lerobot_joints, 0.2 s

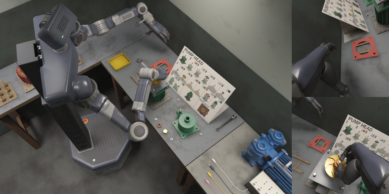R joints 44 67 -81 107 56 -67 45, 489 -61 221, -8 24 -97, 95 32 0, 3, tips 17 34 106, 18 58 108, 7 45 63, -10 43 56, -22 42 51. L joints 43 60 -49 60 70 -78 -49, 614 284 172, 2 1 -100, -65 76 -1, 96, tips 15 33 108, 21 -126 109, 4 -129 108, -13 -129 106, -30 -123 86. Torso joints 574. Base. Camera 186 -902 1466, 14 50 -86, 95 -31 -3
{"right_j1.pos": 44.3, "right_j2.pos": 67.3, "right_j3.pos": -80.7, "right_j4.pos": 106.7, "right_j5.pos": 56.3, "right_j6.pos": -67.4, "right_j7.pos": 45.1, "right_grip.pos": 3, "right_thumb_x.pos": 17.0, "right_thumb_y.pos": 34.3, "right_thumb_z.pos": 106.3, "right_index_x.pos": 18.4, "right_index_y.pos": 58.4, "right_index_z.pos": 108.5, "right_middle_x.pos": 6.7, "right_middle_y.pos": 45.2, "right_middle_z.pos": 62.6, "right_ring_x.pos": -10.2, "right_ring_y.pos": 42.9, "right_ring_z.pos": 56.2, "right_little_x.pos": -21.9, "right_little_y.pos": 41.5, "right_little_z.pos": 50.8, "left_j1.pos": 42.5, "left_j2.pos": 59.9, "left_j3.pos": -49.2, "left_j4.pos": 60.3, "left_j5.pos": 69.6, "left_j6.pos": -78.0, "left_j7.pos": -49.5, "left_grip.pos": 100, "left_thumb_x.pos": 15.4, "left_thumb_y.pos": 33.5, "left_thumb_z.pos": 108.2, "left_index_x.pos": 21.2, "left_index_y.pos": -126.4, "left_index_z.pos": 109.5, "left_middle_x.pos": 4.0, "left_middle_y.pos": -129.2, "left_middle_z.pos": 108.5, "left_ring_x.pos": -12.6, "left_ring_y.pos": -129.0, "left_ring_z.pos": 105.9, "left_little_x.pos": -30.2, "left_little_y.pos": -123.0, "left_little_z.pos": 85.5, "t1.pos": 574.2, "forward.pos": 0.0, "left.pos": 0.0, "turn_left.pos": 0.0}

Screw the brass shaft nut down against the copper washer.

{"right_j1.pos": 44.0, "right_j2.pos": 67.4, "right_j3.pos": -80.7, "right_j4.pos": 106.9, "right_j5.pos": 56.1, "right_j6.pos": -67.7, "right_j7.pos": 45.6, "right_grip.pos": 8, "right_thumb_x.pos": 17.0, "right_thumb_y.pos": 30.3, "right_thumb_z.pos": 106.8, "right_index_x.pos": 17.4, "right_index_y.pos": 62.0, "right_index_z.pos": 108.4, "right_middle_x.pos": 6.7, "right_middle_y.pos": 45.2, "right_middle_z.pos": 62.5, "right_ring_x.pos": -10.3, "right_ring_y.pos": 43.1, "right_ring_z.pos": 56.1, "right_little_x.pos": -21.3, "right_little_y.pos": 41.7, "right_little_z.pos": 51.5, "left_j1.pos": 38.8, "left_j2.pos": 56.9, "left_j3.pos": -50.1, "left_j4.pos": 58.0, "left_j5.pos": 70.0, "left_j6.pos": -76.1, "left_j7.pos": -54.6, "left_grip.pos": 100, "left_thumb_x.pos": 15.4, "left_thumb_y.pos": 27.8, "left_thumb_z.pos": 112.5, "left_index_x.pos": 21.2, "left_index_y.pos": -122.7, "left_index_z.pos": 111.2, "left_middle_x.pos": 4.0, "left_middle_y.pos": -127.0, "left_middle_z.pos": 109.9, "left_ring_x.pos": -12.6, "left_ring_y.pos": -128.8, "left_ring_z.pos": 106.2, "left_little_x.pos": -30.1, "left_little_y.pos": -123.0, "left_little_z.pos": 85.4, "t1.pos": 574.2, "forward.pos": 0.0, "left.pos": 0.0, "turn_left.pos": 0.0}
